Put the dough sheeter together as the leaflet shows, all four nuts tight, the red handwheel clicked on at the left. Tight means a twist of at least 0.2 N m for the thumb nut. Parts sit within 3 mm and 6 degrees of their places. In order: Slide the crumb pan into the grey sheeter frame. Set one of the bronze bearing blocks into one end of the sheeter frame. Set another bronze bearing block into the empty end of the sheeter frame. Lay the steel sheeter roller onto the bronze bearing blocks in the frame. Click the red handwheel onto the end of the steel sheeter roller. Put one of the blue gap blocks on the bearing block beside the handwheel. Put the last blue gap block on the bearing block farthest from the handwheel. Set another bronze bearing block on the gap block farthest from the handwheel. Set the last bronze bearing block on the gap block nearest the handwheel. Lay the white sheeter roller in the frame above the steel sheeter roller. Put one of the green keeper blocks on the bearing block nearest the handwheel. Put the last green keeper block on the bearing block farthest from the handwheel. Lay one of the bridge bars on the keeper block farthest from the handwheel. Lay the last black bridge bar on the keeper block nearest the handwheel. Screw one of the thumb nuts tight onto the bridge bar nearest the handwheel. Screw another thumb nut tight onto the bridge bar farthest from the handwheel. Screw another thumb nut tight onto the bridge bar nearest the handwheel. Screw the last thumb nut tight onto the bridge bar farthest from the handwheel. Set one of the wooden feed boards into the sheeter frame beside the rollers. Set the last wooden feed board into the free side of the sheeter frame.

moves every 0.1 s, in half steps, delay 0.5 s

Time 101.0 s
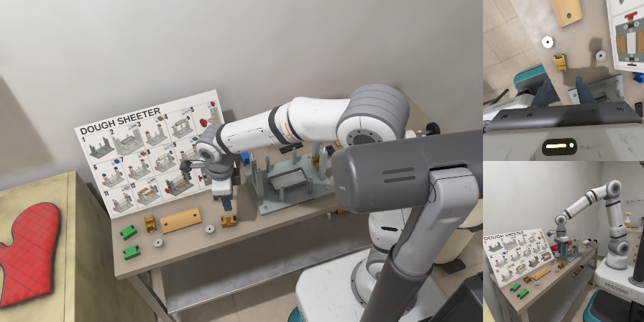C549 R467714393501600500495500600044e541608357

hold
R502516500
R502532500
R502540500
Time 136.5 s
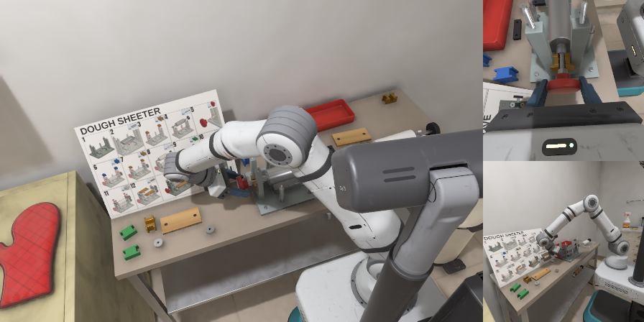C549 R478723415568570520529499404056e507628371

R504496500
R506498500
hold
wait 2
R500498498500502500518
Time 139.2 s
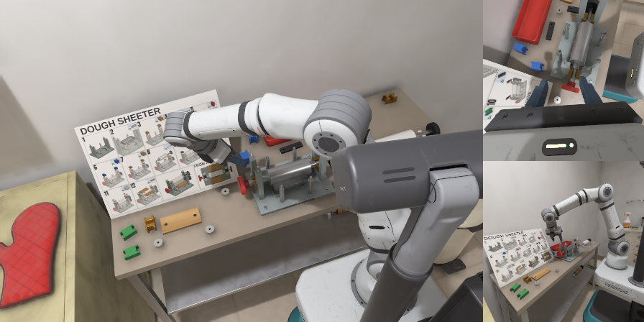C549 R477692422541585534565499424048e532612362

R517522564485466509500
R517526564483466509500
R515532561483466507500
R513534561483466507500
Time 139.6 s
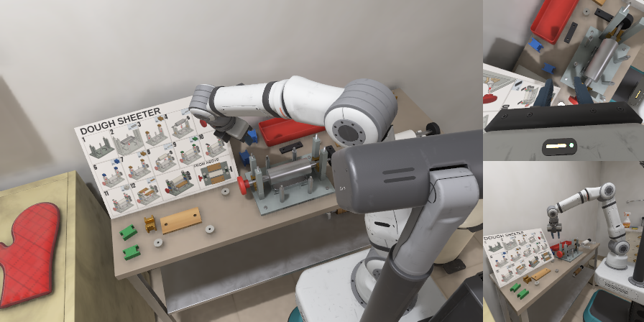C549 R481692435526591533580499439038e538610364

R509538557484466505500
R507544555482466502500
R504548550482468502500
R500552548482468502500
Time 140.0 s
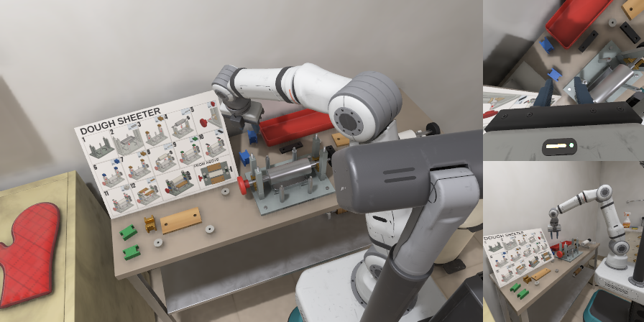C549 R485696449512596526592499462038e540611371

R494556544484468501500
R489560539486472499500
R487554531490480499500
R488542521
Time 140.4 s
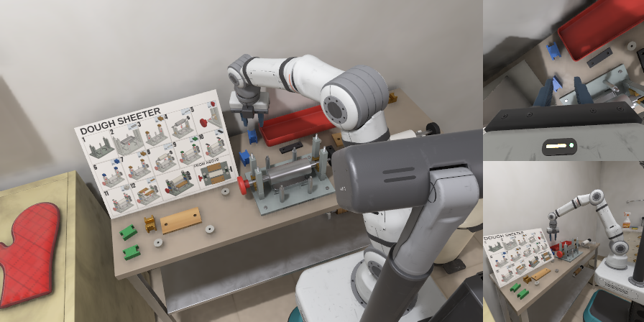C549 R487705462503599515599499487038e538616382

R493526511
R496510504500500500500
hold
hold
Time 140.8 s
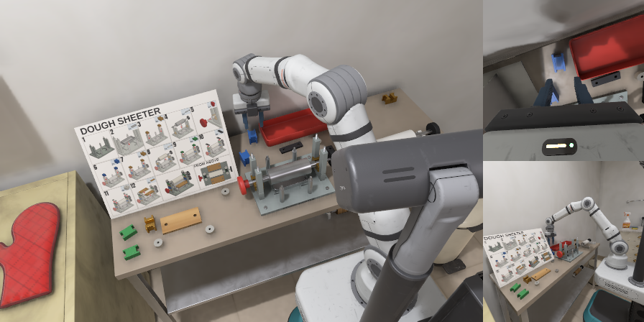C549 R486719473500600501599500512038e532628399

hold
hold
R500518500
R500536500
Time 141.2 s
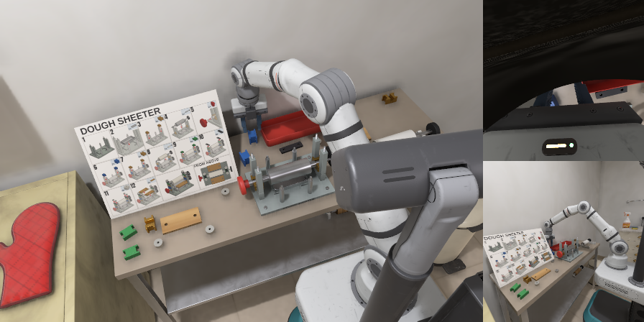C549 R485724475500600500599500514038e530630401

R500540502
R500532500
R500530500
R500526500
R500516500
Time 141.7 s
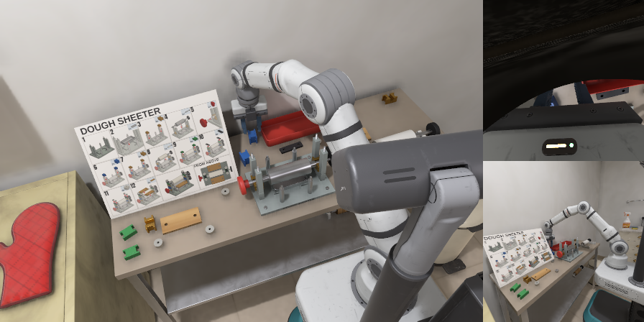C549 R485726475500600500599500514038e530631402

hold
hold
R500498500500500500462
hold
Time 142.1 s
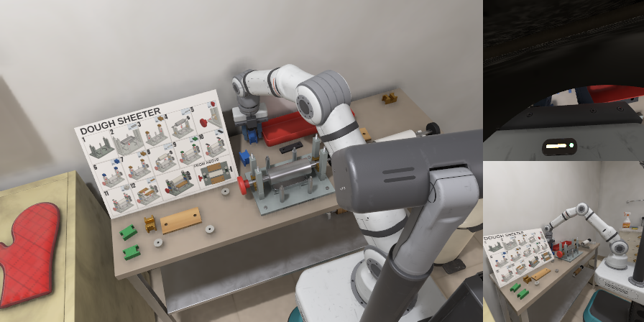C549 R484734475500600500599500514038e529633404

hold
hold
hold
hold
R502478498
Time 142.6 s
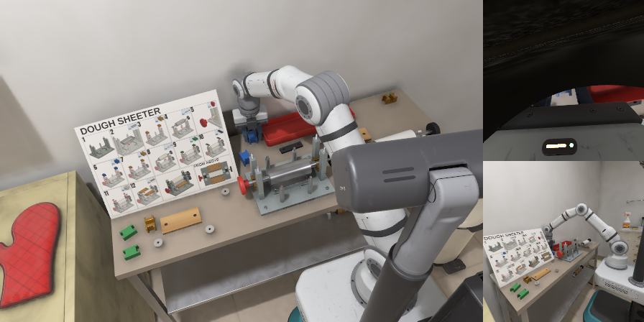C549 R484735475500600500599500514038e528634405

R502452494
R502428478500498500500
R501416462500496500500
R503412446500494500500
R504418434500494500500
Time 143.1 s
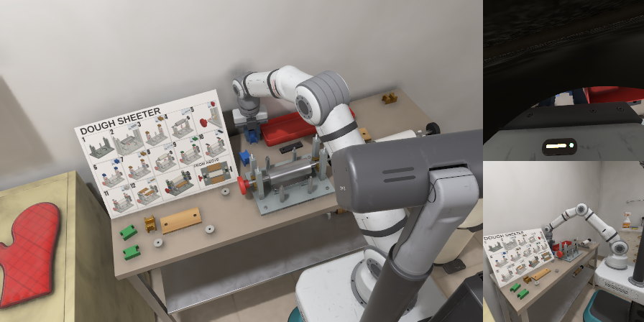C549 R484735475500600500599500514026e528634405

R504426428498494500500
R506430424498494500500
R507436418500494500500
R505440414500494500500
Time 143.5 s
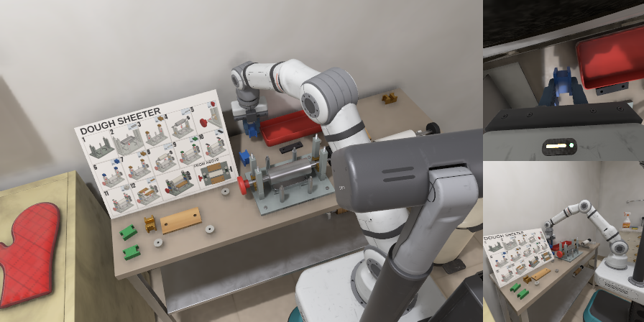C549 R485721471500600500599500515026e532627398

R506446410498492500500
R506454408498492500500
R506462404498494500500
R504476402498494500500
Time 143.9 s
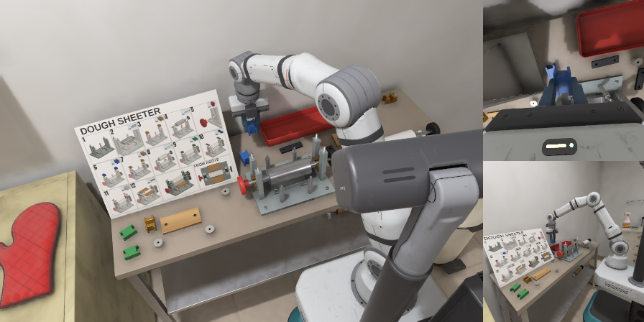C549 R486704455500600500598500520026e538617384

R505508414
R504536432500496500500
R501544460
R499534486
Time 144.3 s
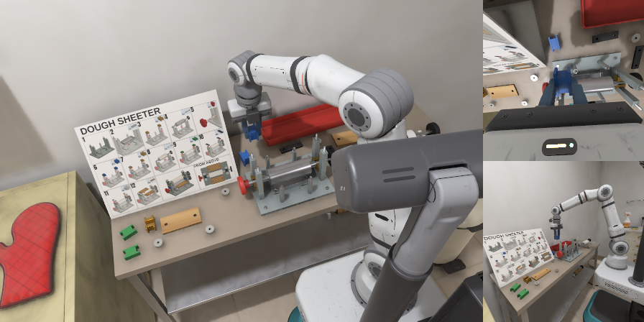C549 R487693436500600501597500525026e546609368

R500520498
hold
hold
hold
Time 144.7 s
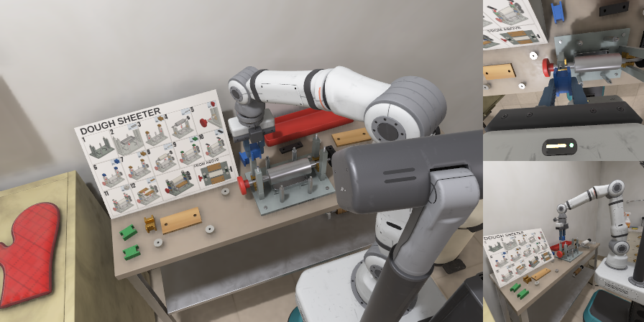C549 R488693418500600501596500529026e553606357

R500500502
R500502504
R500506506498500500500
R500508504
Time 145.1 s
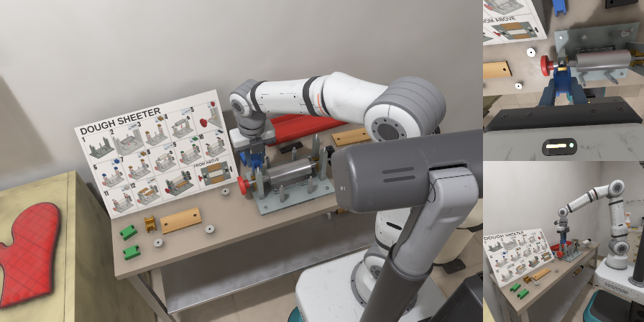C549 R488698416500600500596500529026e552606357

R500510500
R500510498
R500510500
hold
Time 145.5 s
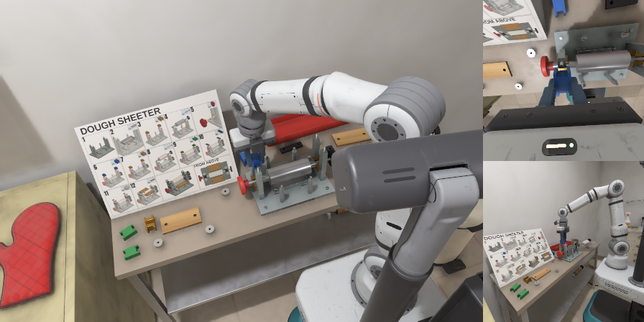C549 R488699416500600500596500529026e552606358

R500502500
hold
hold
R500516500
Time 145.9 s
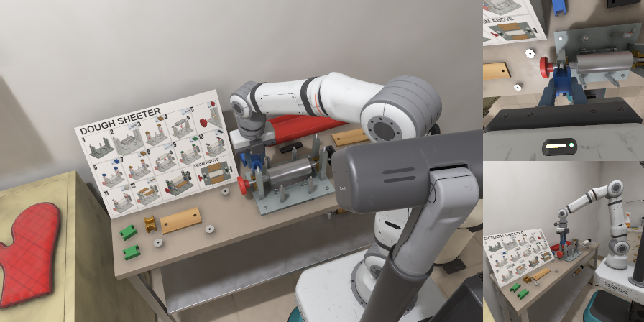C549 R488701416500600499596500529026e551606358

R500532500
R500542500
R500542500
R500544500
R498542500
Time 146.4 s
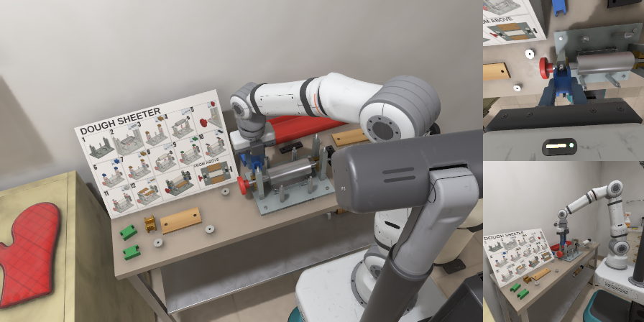C549 R488702416500600500596500529026e551606358

R500534500
R500522500
R500508500
R500502500
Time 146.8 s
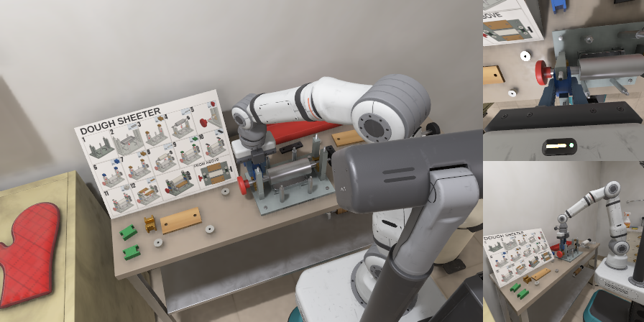C549 R488711416500600499596500529026e548607361

hold
hold
R500502500500498500510
R500502500500498500509
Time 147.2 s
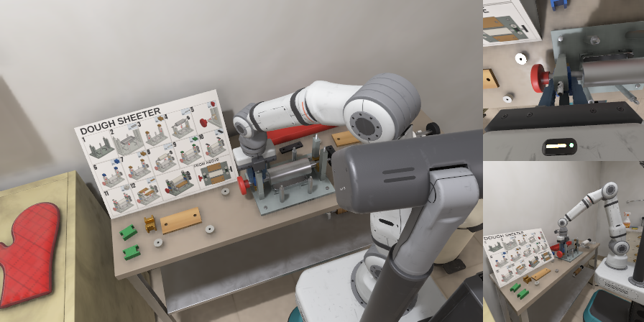C549 R488717416500600500596500529026e545608363

hold
hold
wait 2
R500486500
R500462500
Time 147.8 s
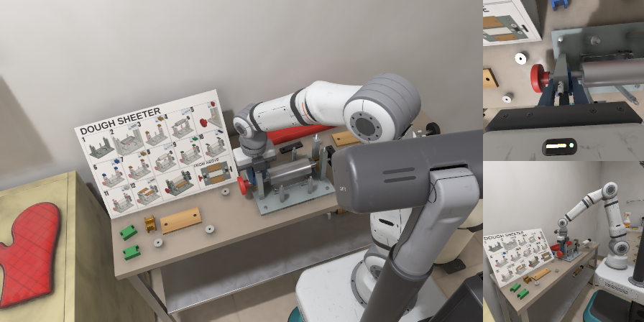C549 R488718416500600500595500530035e545608363

R500436500
R500416502
R496424524498500502500
R489450561497496508500
R482486591495494512513
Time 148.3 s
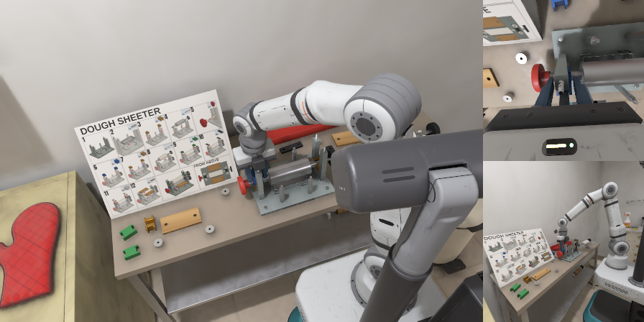C549 R488716416500600500595500530035e546608363

R480514599495494514500
R480538595495492516500
R479556587497492516500
R478572570497492516500
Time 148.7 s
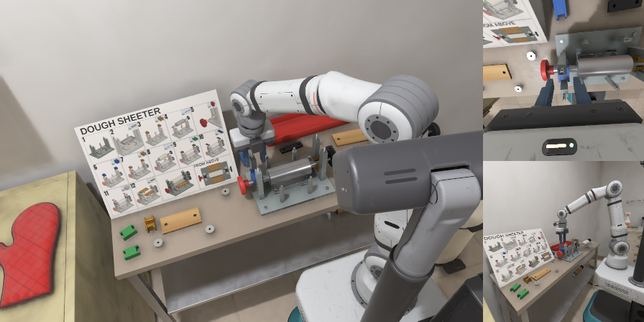C549 R487700420498600499595502530035e550606359

R480584550495492516500
R483578531497494512500
R489560513499498508500
R496534502
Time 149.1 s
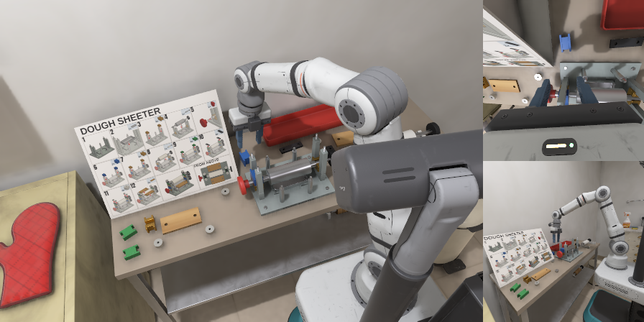C549 R483704441488599494593514535048e544611373

R500514500
hold
hold
R500500500
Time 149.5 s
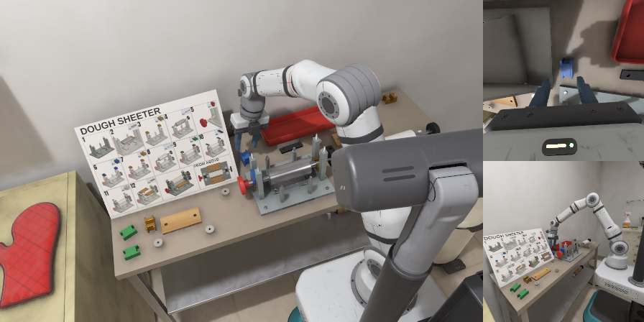C549 R479720450479597490589523539048e537618387

R500510500
R500528498500502500500
R500538498
R498536500500502500500
R500530500
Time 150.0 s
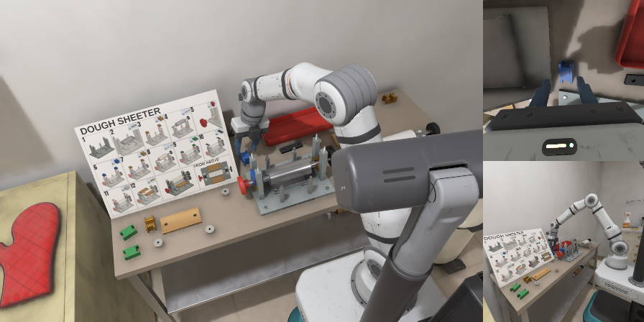C549 R479724450478597491589524539048e536620389

R500528500
R500520500
R500510500
hold
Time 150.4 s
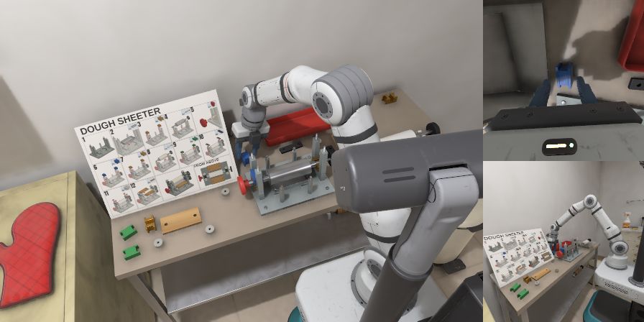C549 R479730450478597491589524538048e535621391

hold
R500498500500500500460
R500498500500500500460
R500500500500500500460
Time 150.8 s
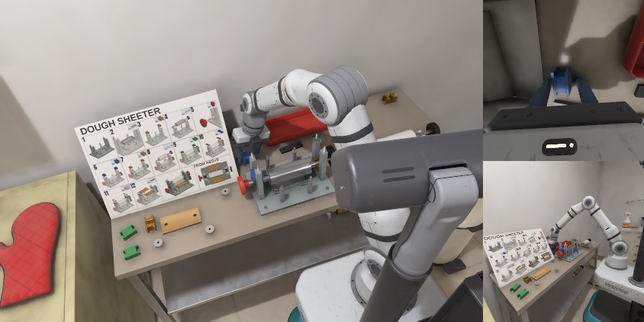C549 R478735450477597491590524537048e534623393

R500500500500500500461
hold
hold
hold
hold
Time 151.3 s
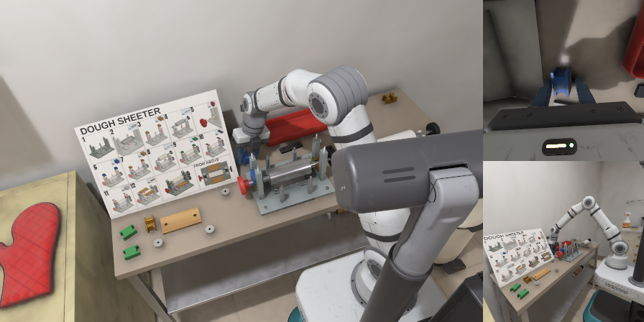C549 R478735450477597491590524537039e534623393

R502482498
R508460495
R527438490500502496500
R548426484502504494500
R562422479503504492500
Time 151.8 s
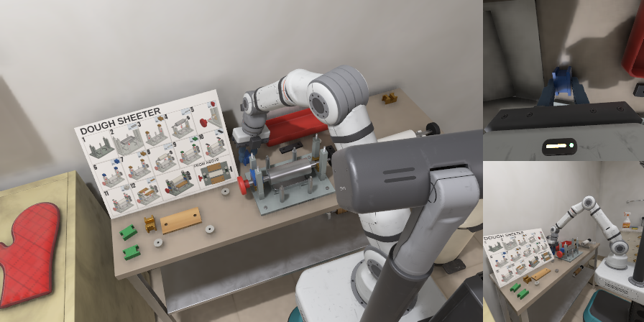C549 R479734450478597491590524537029e534623393

R568426476503504490500
R572430476503504488500
R574432476503504490500
R578436474503504490500
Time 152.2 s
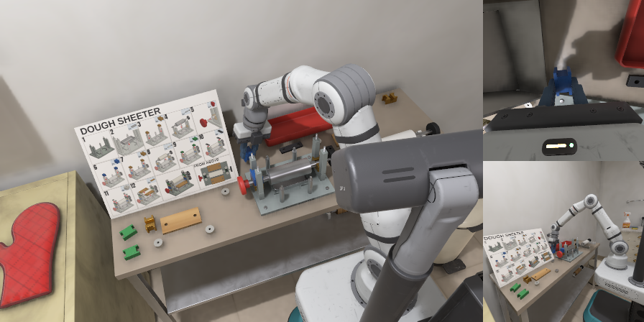C549 R481727449479597491590523537027e537619389

R581440473503504488500
R583444471503504488500
R585448471501504490500
R589456469501504490500
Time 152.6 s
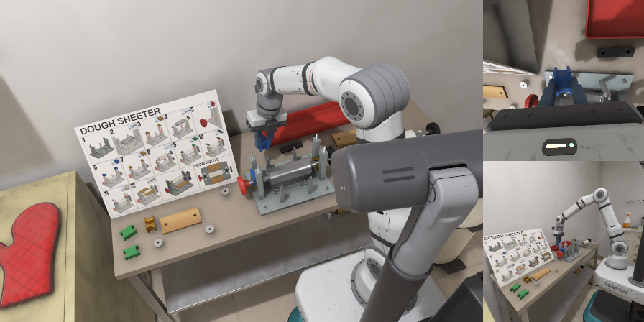C549 R498709444485599495593515534027e550610373

R589468469503502488500
R581496473503502490500
R566526477501502492500
R539538489
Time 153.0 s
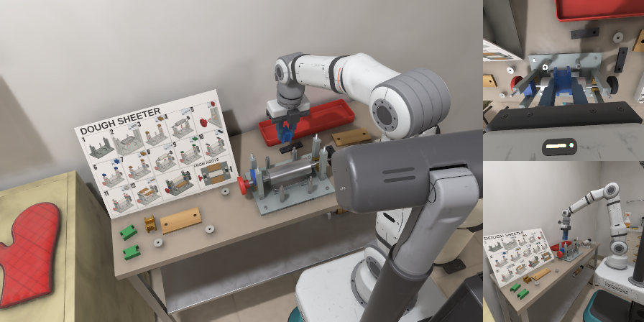C549 R513697439491600498594509532027e557606362

R512532497
R502520500
hold
hold
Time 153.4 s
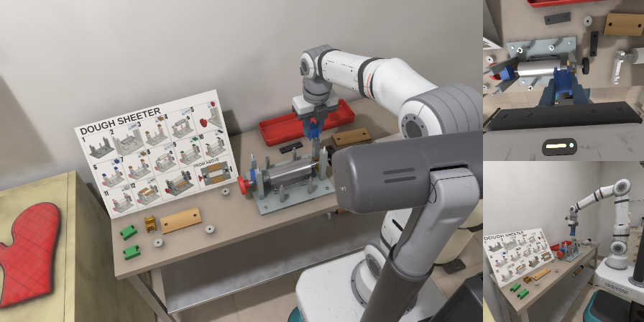C549 R531691432498600500595502530027e564604350

hold
hold
R498500500502500498500
R498502500
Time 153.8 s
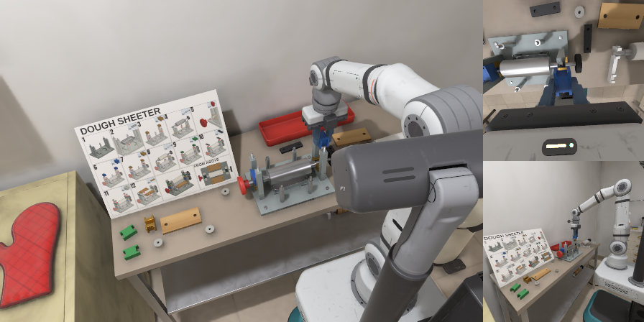C549 R536698431500600500596500530027e564604350

R498504500502500498500
R500504500502500496500
R500506500
R500508500
R500510500
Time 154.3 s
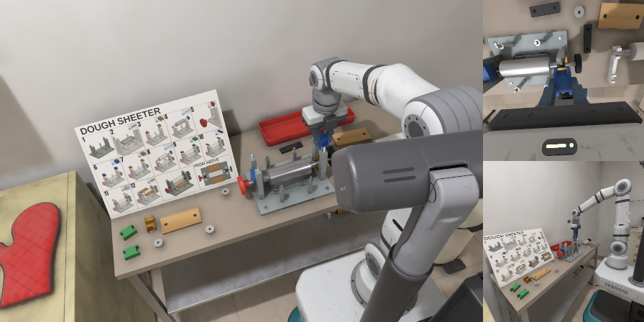C549 R536698431500600500596500530027e564604349

R500510500
hold
hold
hold
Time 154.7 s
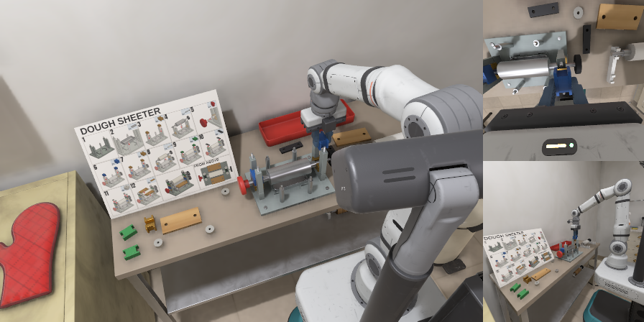C549 R536699431503600502595497530027e564604350

R500516500
R500532500
R500542500
R500544500
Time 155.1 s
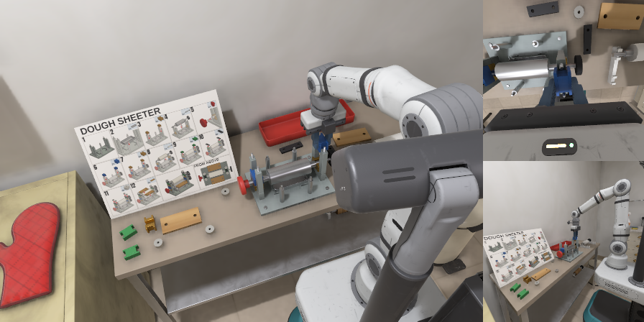C549 R536701431502600501595497530027e564604350

R500544500
R500542500
R500532500
R500522500
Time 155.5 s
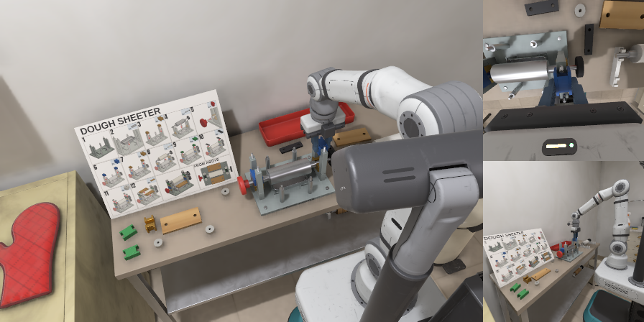C549 R536706431502600501595497530027e563604352

hold
R500502500
hold
hold
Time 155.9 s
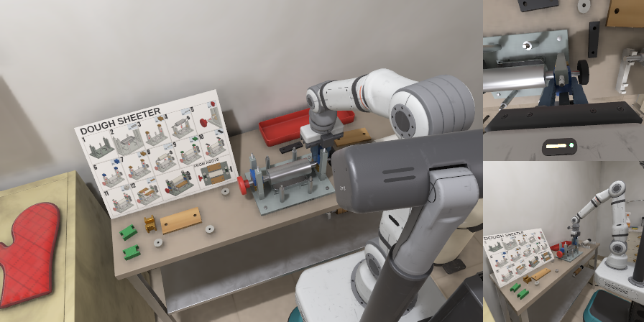C549 R536715431503600501595497530027e562605357

R500500500500500500510
R500500500500500500508
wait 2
R500486500
R500462500
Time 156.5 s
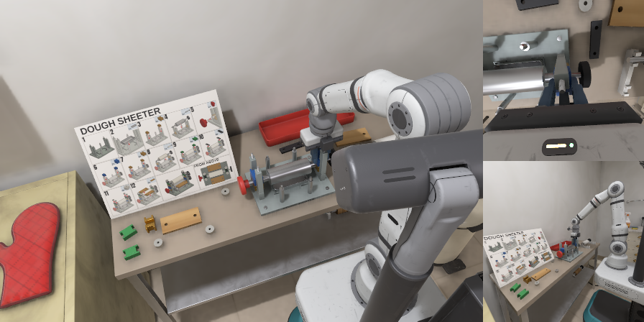C549 R536717431502600501595497530027e561605358

R500436500
R500416500
R511412511498496500500
R530420529498490500500
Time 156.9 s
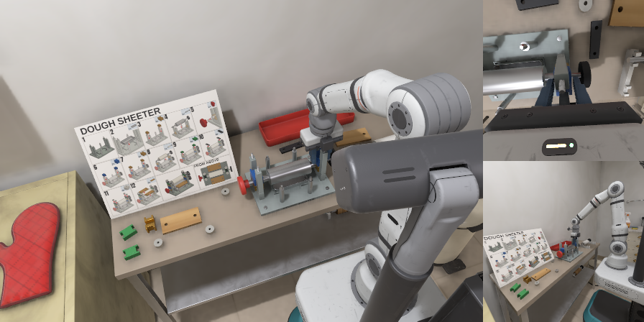C549 R536717431502600501595497530035e561605358

R544438548500480500500
R555460561500470500500
R563478567498466500509
R564490570498464500500
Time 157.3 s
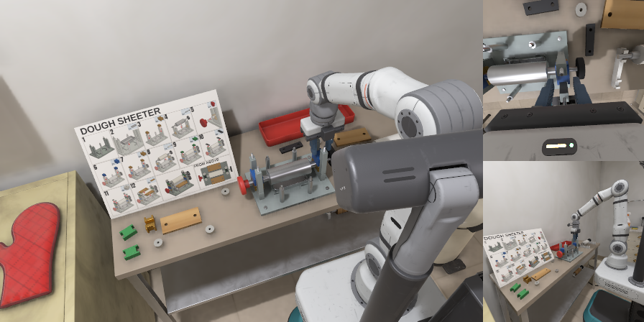C549 R536705431502600502595497530035e563604352

R564498570500464500500
R565504568500464498500
R564508570500464498500
R564510570502462500500
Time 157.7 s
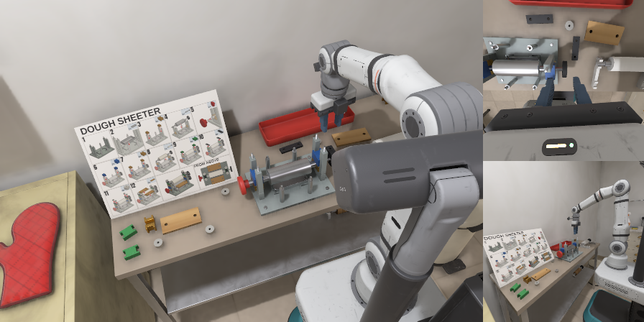C549 R545691440502600502590498543035e564604353

R565514568502462500500
R563516567500464500500
R563518567500464498500
R563522567500464498500
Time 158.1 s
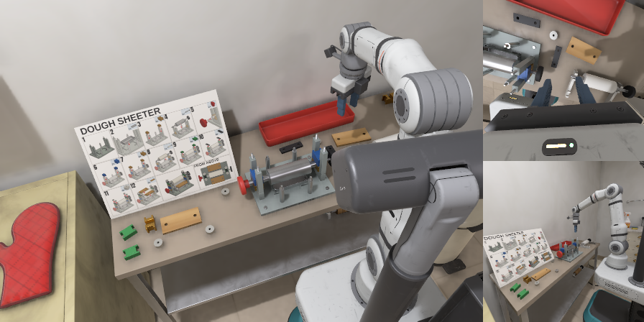C549 R559689455501600501575499566044e565606365

R561524565500464500500
R561526567500464500500
R561530565500464500500
R561532563500464498500
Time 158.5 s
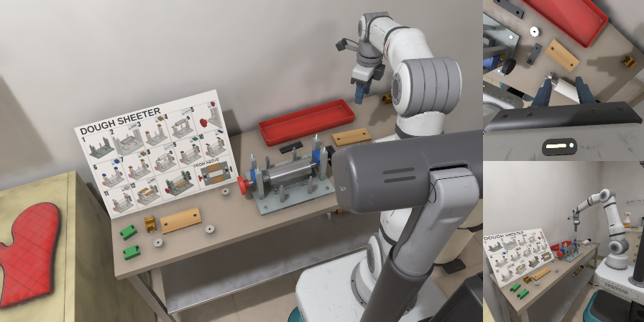C549 R572692470500600501554499584044e568611380

R559536563502464498500
R559538563502464500500
R557544561500464500500
R555550559500464500500
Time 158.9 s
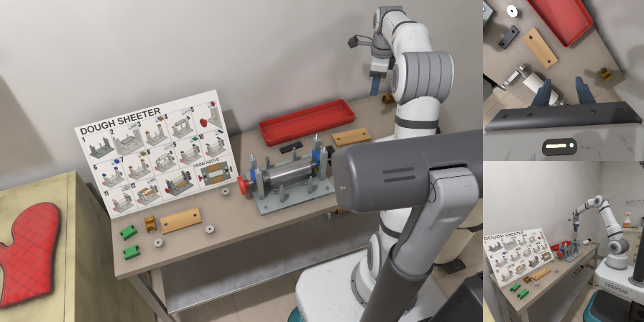C549 R586697485500600500529500596044e574618395

R548558552500466498500
R544564546502472498500
R531562535502480500500
R518550520
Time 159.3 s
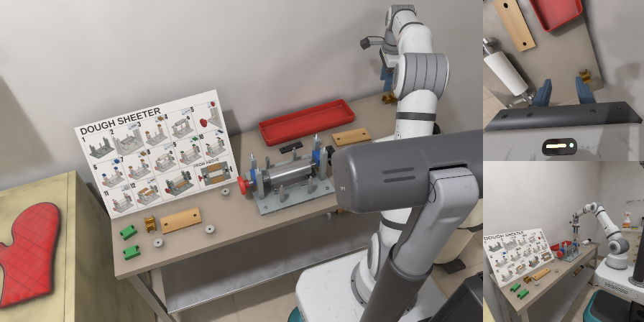C549 R599705499500600500501500600044e580630409

R507532507
hold
R500502500
hold
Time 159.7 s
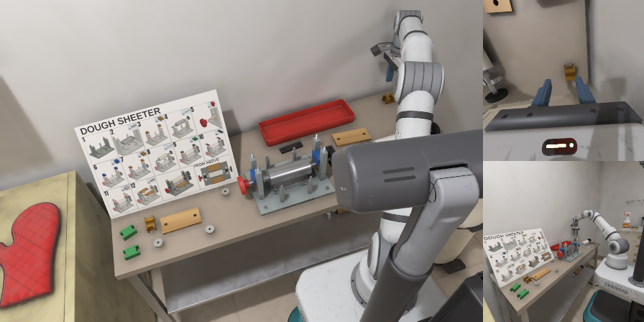C549 R610717511500600500476500597044e587644422

hold
R496518498500498500503
R492536497
R494542500
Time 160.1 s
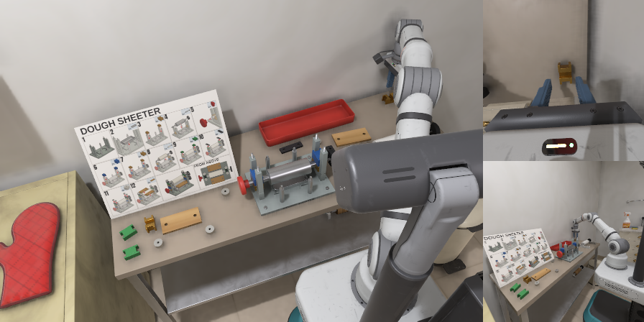C549 R612725513500600500473500596044e589649425

R498534500
R500528500
R500526498
R500516498
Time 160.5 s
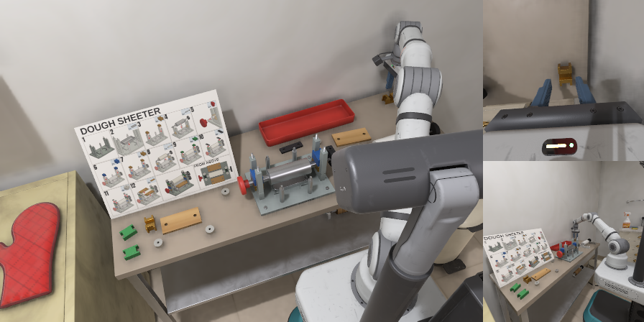C549 R612728513500600500472500596044e589649425

R500506500
hold
R500500500500500500460
R500498500500500500460
